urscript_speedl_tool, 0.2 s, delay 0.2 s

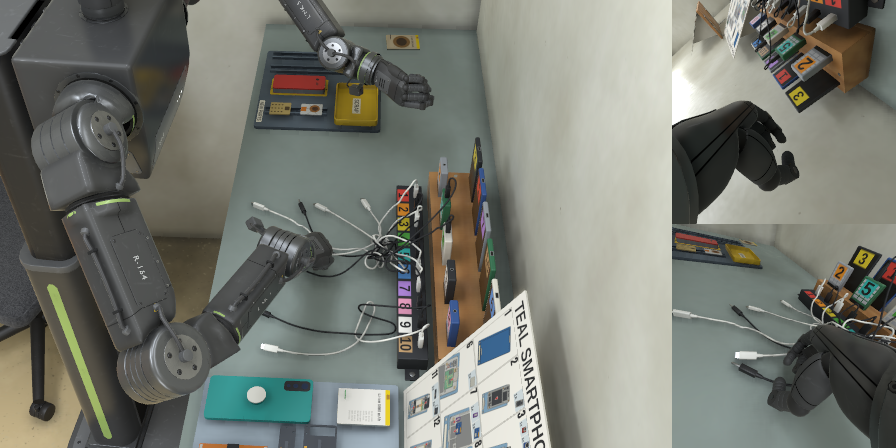R -58 1081 983, -26 92 31, 77 0 64, 10, tips 14 24 90, 15 56 91, 5 37 62, -8 34 55, -18 33 50. L 192 918 1272, 98 14 12, -12 0 99, 6, tips 14 -26 90, 15 -53 92, 5 -37 62, -9 -34 55, -18 -32 50. Base. Camera 1109, 0 71 71, 100 0 0

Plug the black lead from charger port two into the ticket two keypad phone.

speedl(in_tool([0.043, -0.009, 0.079, 0.00, 0.00, 0.00]), a=5) # right
rq_move(234) # right
set_thumb([0.005, -0.004, 0.000]) # right
set_index([0.000, -0.001, 0.005]) # right
set_middle([0.005, 0.000, 0.005]) # right
set_ring([0.000, 0.000, 0.000]) # right
set_little([0.000, 0.000, 0.000]) # right
speedl(in_tool([0.000, 0.000, 0.000, 0.00, 0.00, 0.00]), a=5) # left
rq_move(236) # left
set_thumb([0.000, 0.000, 0.000]) # left
set_index([0.000, 0.000, 0.000]) # left
set_middle([0.000, 0.000, 0.000]) # left
set_ring([0.000, 0.000, 0.000]) # left
set_little([0.000, 0.000, 0.000]) # left
set_base([0.000, 0.000, 0.00])
